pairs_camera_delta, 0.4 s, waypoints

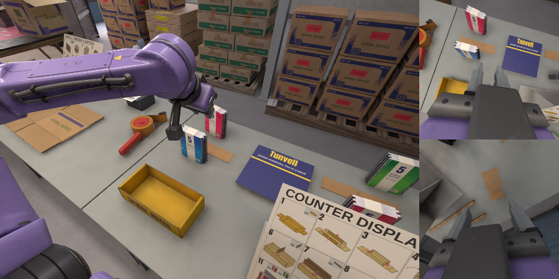R 636 231 430, 1 71 70, 84 -39 38, 78. L -16 -75 499, 25 17 95, 90 33 -29, 27. Base. Head 26 43. Camera 637, 0 -74 -68

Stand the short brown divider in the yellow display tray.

R: position x=+41 y=+78 z=+56 rotation rx=-1.9 ry=-5.6 rz=-4.6 | L: position x=+1 y=+0 z=+0 rotation rx=-0.1 ry=-0.2 rz=+0.0 | base forward=+0 left=+0 turn_left=+0.1
